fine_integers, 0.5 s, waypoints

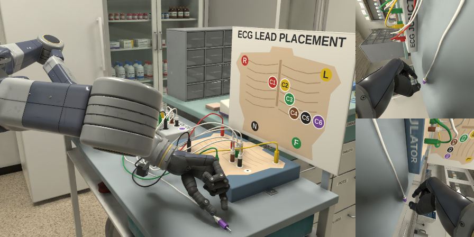R 473 -377 38, 0 -82 -57, 100 -3 5, 5, tips 15 33 124, 15 61 126, 6 44 74, -10 40 66, -21 40 60. L 466 293 37, 9 81 -58, -100 7 -6, 5, tips 15 -32 124, 16 -61 125, 7 -43 74, -9 -40 66, -21 -39 60. Base. Camera 108 -844 422, 48 82 -31, 86 -51 -1
47334,-37681,3822,16735,15893,-8267,477,1522,3274,12431,1538,6114,12559,647,4386,7393,-990,4046,6630,-2145,3951,5956,46563,29289,3707,-15936,16530,7641,497,1507,-3247,12400,1560,-6140,12525,657,-4349,7405,-946,-4012,6625,-2134,-3883,5967,0,0,0

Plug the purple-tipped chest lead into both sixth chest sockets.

47443,-37797,891,16725,16002,-8142,490,1520,3255,12434,1528,6116,12557,639,4321,7374,-991,4049,6645,-2127,3952,5958,46371,29279,958,-15360,16948,7501,484,1529,-3267,12389,1549,-6137,12522,654,-4360,7408,-947,-4015,6640,-2119,-3882,5970,9,1,0
